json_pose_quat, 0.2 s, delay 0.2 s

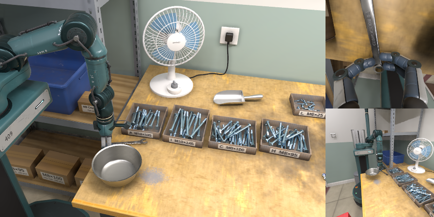R 322 212 2, 0 0 -100, 25 -97 0, 9, tips 0 -15 108, 10 6 109, -10 11 108. Camera 716 -532 802, -19 77 -61, 97 24 0
{"arm": {"position": [0.322, 0.212, 0.002], "rotation": [0.000, 0.992, 0.128, -0.002], "gripper": 0.009, "thumb": [0.000, -0.015, 0.108], "index": [0.010, 0.006, 0.109], "middle": [-0.010, 0.011, 0.108]}}

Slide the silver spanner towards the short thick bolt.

{"arm": {"position": [0.314, 0.210, 0.002], "rotation": [0.001, 0.984, 0.176, -0.002], "gripper": 0.000, "thumb": [0.000, -0.004, 0.102], "index": [0.010, -0.005, 0.103], "middle": [-0.010, 0.005, 0.105]}}
